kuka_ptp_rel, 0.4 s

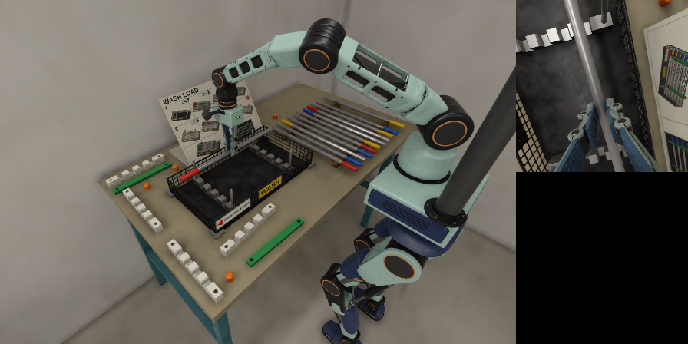R joints -37 58 -30 69 29 61 94, 611 230 115, 0 1 -100, 100 2 0, 16. Torso joints 401. Base. Camera -90 765 752, 55 -53 -65, -70 -71 -1

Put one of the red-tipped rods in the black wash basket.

PTP_REL {A1 0.66, A2 3.55, A3 1.06, A4 0.14, A5 0.94, A6 -3.85, A7 -0.20}
GRIP(0.0)
